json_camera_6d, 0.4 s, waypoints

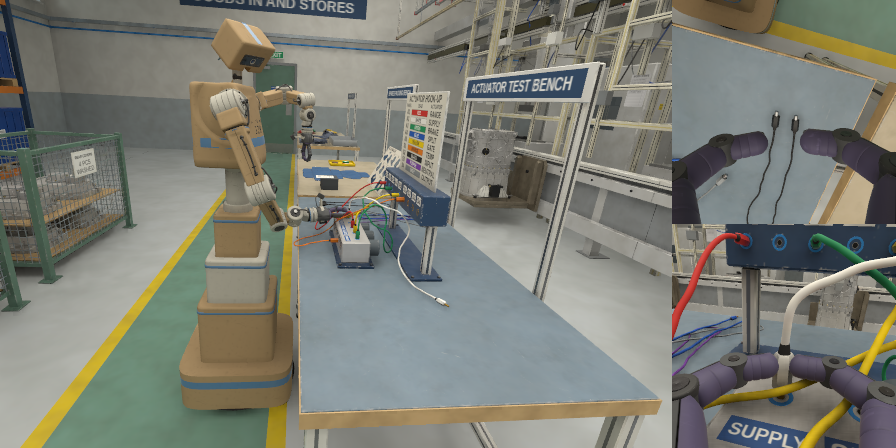R 59 -53 1536, 95 -10 29, 31 29 -91, 6, tips 0 -12 130, 0 11 131. L -156 -328 1941, -5 95 31, -38 -31 87, 22, tips 0 19 130, 0 -19 131. Base. Camera 550, 5 -95 -32
{"right": {"position": [0.059, -0.053, 1.536], "rotation": [-0.005, -0.951, -0.308, 0.307, 0.292, -0.906], "gripper": 0.006, "thumb": [0.000, -0.012, 0.130], "index": [0.000, 0.011, 0.131]}, "left": {"position": [-0.156, -0.328, 1.941], "rotation": [-0.923, 0.072, -0.379, -0.382, -0.306, 0.872], "gripper": 0.022, "thumb": [0.000, 0.019, 0.130], "index": [0.000, -0.019, 0.131]}, "base": [0.000, 0.000, 0.000]}

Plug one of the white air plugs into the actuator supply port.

{"right": {"position": [0.057, -0.040, 1.539], "rotation": [-0.004, -0.951, -0.310, 0.304, 0.295, -0.906], "gripper": 0.000, "thumb": [0.000, 0.003, 0.120], "index": [0.000, -0.012, 0.115]}, "left": {"position": [-0.157, -0.328, 1.941], "rotation": [-0.923, 0.073, -0.378, -0.382, -0.308, 0.872], "gripper": 0.022, "thumb": [0.000, 0.020, 0.130], "index": [0.000, -0.020, 0.131]}, "base": [0.000, 0.000, 0.000]}
